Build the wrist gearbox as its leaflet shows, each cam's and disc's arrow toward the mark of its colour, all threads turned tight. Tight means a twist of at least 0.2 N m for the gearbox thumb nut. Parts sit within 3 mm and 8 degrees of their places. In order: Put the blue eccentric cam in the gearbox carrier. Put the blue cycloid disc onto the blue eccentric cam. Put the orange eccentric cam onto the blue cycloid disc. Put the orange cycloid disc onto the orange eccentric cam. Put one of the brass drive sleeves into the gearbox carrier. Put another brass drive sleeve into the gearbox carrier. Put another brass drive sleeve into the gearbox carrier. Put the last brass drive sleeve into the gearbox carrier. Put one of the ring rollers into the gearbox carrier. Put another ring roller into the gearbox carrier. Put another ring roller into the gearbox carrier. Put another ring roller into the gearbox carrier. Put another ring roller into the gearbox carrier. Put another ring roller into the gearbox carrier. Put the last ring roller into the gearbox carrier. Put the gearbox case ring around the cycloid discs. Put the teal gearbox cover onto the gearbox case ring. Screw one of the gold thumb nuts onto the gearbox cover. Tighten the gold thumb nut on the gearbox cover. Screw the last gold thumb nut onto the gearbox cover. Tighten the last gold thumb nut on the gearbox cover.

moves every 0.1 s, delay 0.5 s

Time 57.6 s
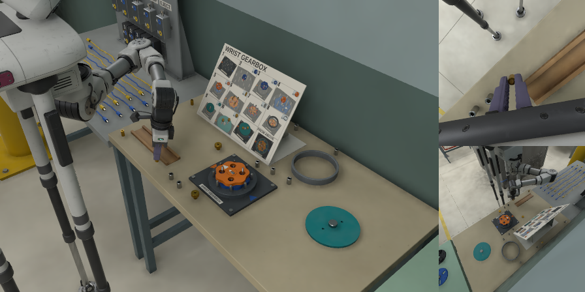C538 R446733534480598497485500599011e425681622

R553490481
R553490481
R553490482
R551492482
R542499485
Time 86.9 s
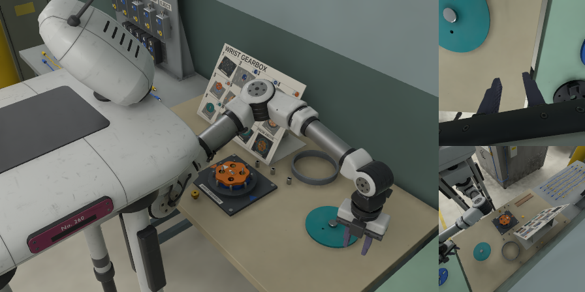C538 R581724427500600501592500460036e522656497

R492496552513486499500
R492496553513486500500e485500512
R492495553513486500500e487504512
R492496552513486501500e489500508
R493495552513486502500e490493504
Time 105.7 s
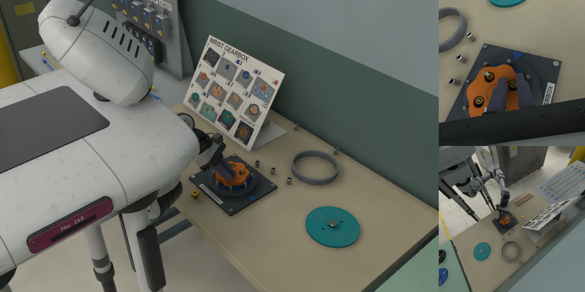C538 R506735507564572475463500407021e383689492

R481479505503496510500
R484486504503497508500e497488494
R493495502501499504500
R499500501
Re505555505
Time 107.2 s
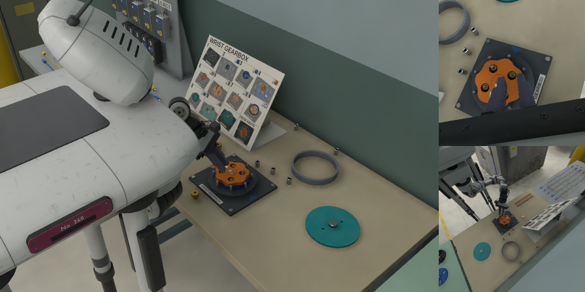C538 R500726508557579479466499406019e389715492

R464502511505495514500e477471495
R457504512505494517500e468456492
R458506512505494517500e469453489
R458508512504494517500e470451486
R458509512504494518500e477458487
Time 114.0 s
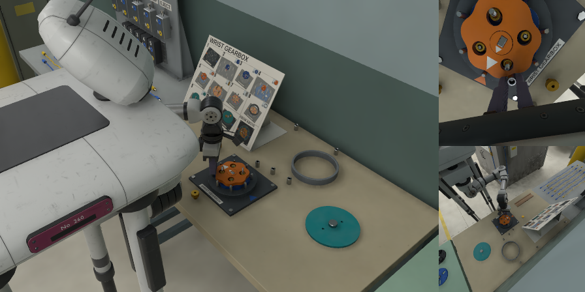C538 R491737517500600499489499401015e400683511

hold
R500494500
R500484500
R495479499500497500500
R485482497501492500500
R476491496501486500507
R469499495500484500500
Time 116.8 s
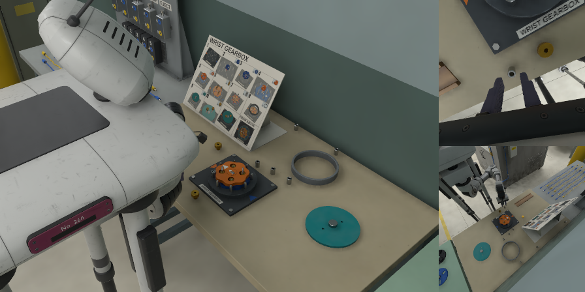C538 R463738512501600500540500408029e378696483

R500501500
R500500500500500500471
hold
hold
hold
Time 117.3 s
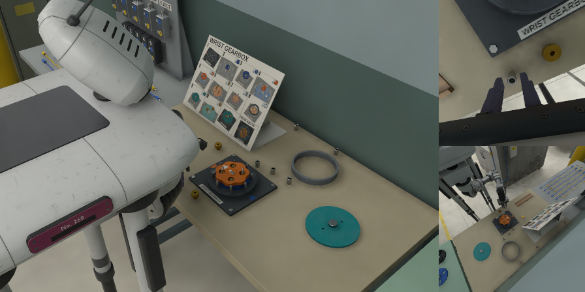C538 R463745512500600500539500408029e379705482

hold
hold
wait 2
R500494500e498486502
R500487500e497470504
R500477500e495454504
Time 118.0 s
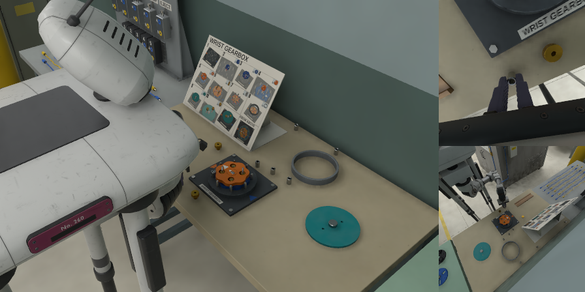C538 R463745512500600500539500408014e379705482

R502471499e497457504
R512471497
R525475495
R535481493
R540483492
R543485491
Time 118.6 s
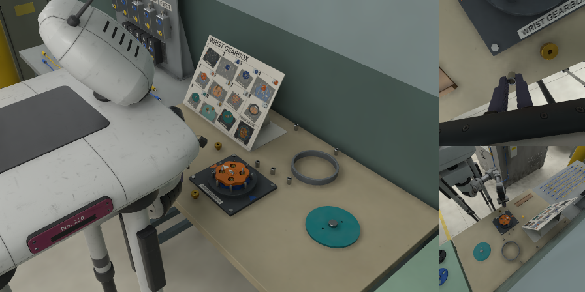C538 R463739512500600500539500408014e377690483

R543486492
R541492492
R536499493
R523512495
R509520499
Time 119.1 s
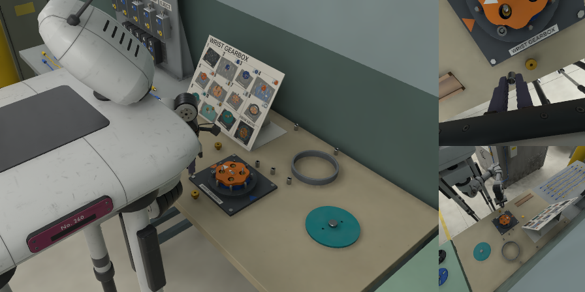C538 R477727509500600500540500408014e390680501

R501517500
hold
hold
hold
R499503500
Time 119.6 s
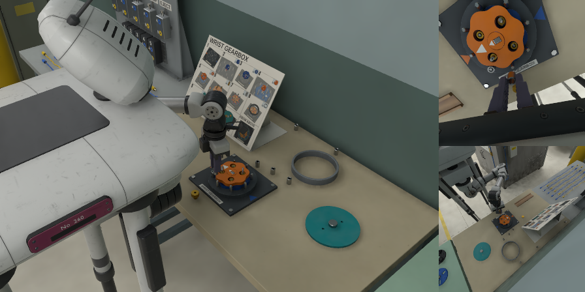C538 R494727506500600500540500408014e404677513

R499506499
R500508499
R500508500
R500511500
R500513500
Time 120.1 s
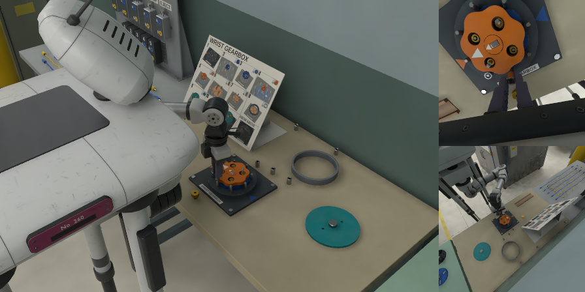C538 R494730506500600500540500408014e404679513

R500510500
hold
hold
hold
R500500500500500500510
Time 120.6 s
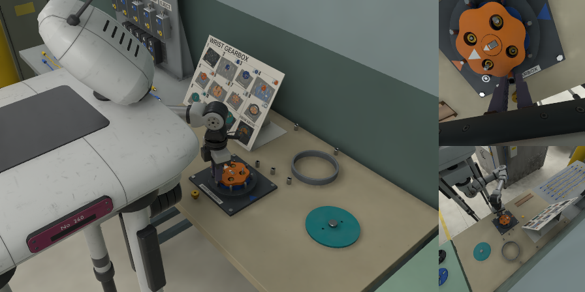C538 R494736506500600500540500408014e403681513

R500500500500500500508
hold
hold
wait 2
R500494500
R500484500
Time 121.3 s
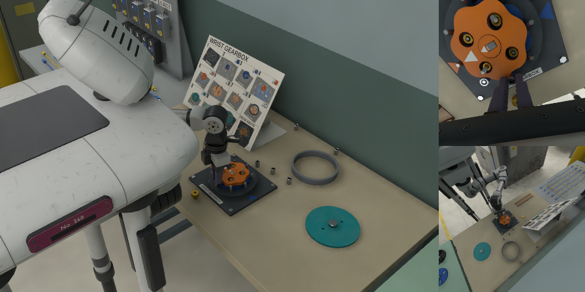C538 R494737506500600500540500408014e403681513

R507477506500499500500e508492505
R519477517500498500500
R531483528500496500507
R538492535500496500500
R542499537500496500500
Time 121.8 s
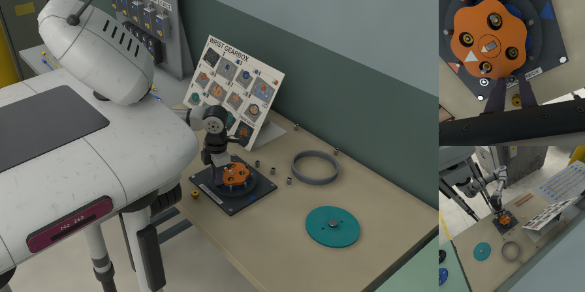C538 R494734506500600500540500408022e403680513

R543503539500496500500
R543508538500495499500
R541514537500495499500
R534520531501496499500
R524524523501497500500
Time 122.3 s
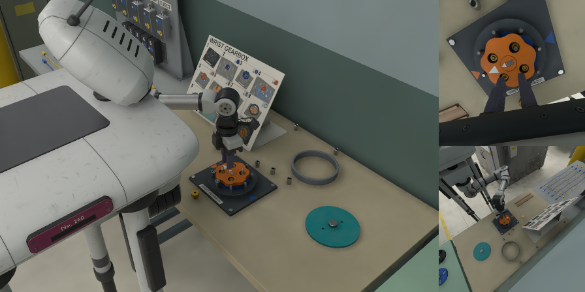C538 R506727517500600500544500410028e418676522

R514520513
R506511506
hold
hold
hold
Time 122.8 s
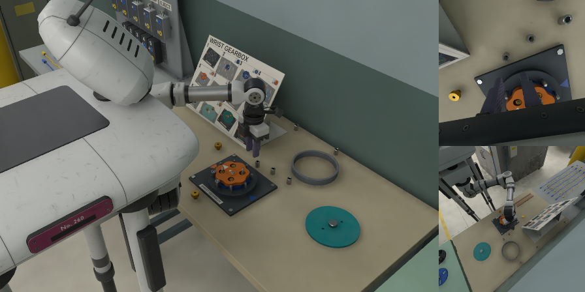C538 R526734535500600499551499414029e436679528

R500510499
R500519499
R500521499
R500515500e499512501
R500508500
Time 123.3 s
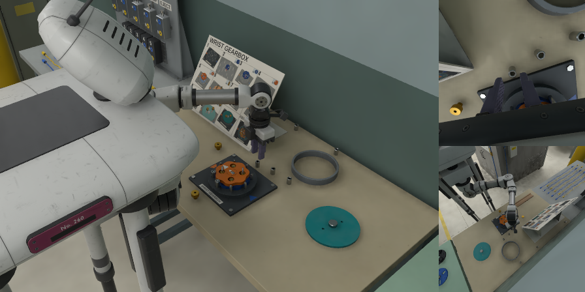C538 R528738537500600500551500414029e437680529

hold
hold
R500500500500500500471
hold
hold
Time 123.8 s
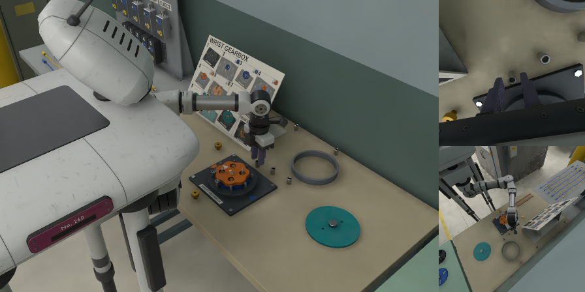C538 R528745537500600500551500414029e437685529

hold
hold
hold
hold
hold
R500494500
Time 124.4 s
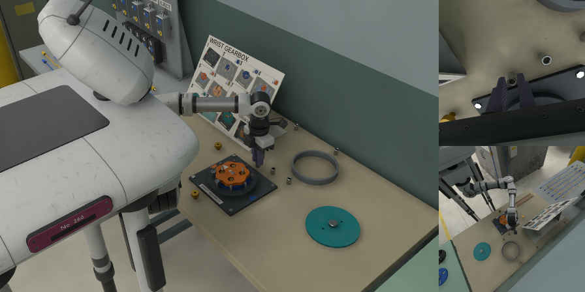C538 R528746537500600500551500414015e437685529

R500486500
R500476500
R499470498
R492465491
R484463482
R477470474
R475482470
R482503479
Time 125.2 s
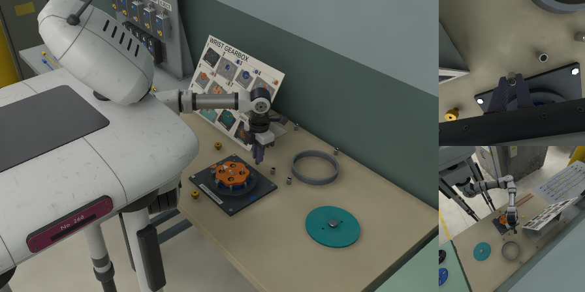C538 R528737537500600500551500414015e437680529

R493517491
R499517499
R501508500
R500501500
hold
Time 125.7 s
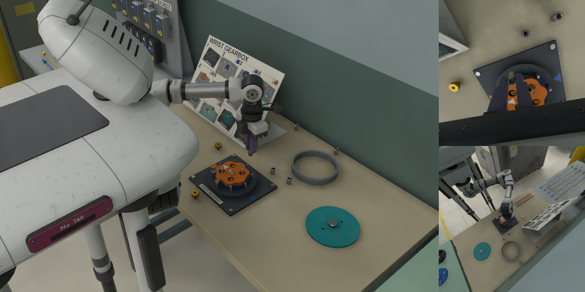C538 R519725526501600500551500414015e428674526

hold
R500504500
R500507500
R500509500
R501509500
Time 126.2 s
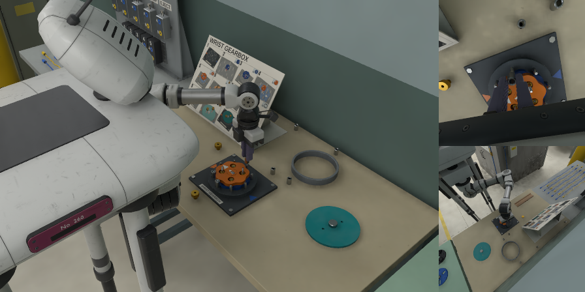C538 R518730525500600500551499414015e427677526

R501512500
R500514500
R500510500
hold
hold
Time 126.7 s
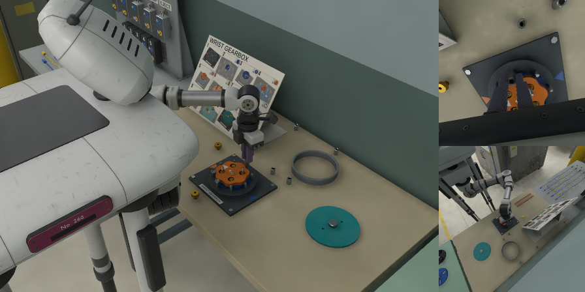C538 R518733525500600500551500414015e427678526

hold
R500500500500500500510
R500500500500500500507
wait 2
R500494500
R500484500
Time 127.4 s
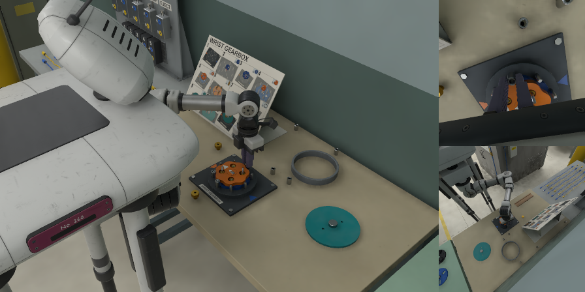C538 R518737525500600500551500414015e427680526

R508480501
R523485502e525496507
R538497504500500500507
R547508505
R543516504500499500500
